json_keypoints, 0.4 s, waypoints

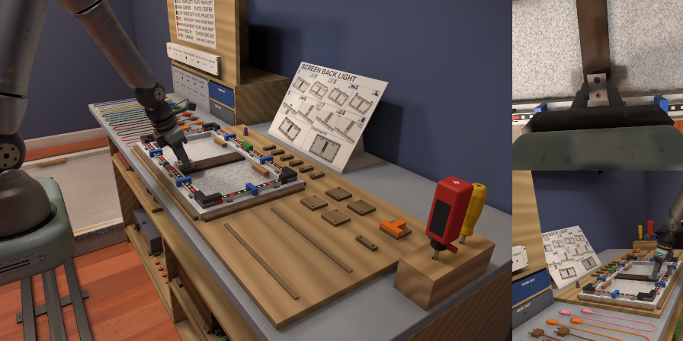R 472 114 54, 33 0 -94, 1 -100 0, 33. Camera 133 -839 502, 47 76 -44, 85 -53 0
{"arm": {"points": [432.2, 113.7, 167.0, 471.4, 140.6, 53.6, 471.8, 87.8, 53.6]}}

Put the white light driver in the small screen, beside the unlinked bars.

{"arm": {"points": [433.1, 113.8, 166.5, 471.5, 146.1, 52.9, 472.1, 82.3, 52.9]}}
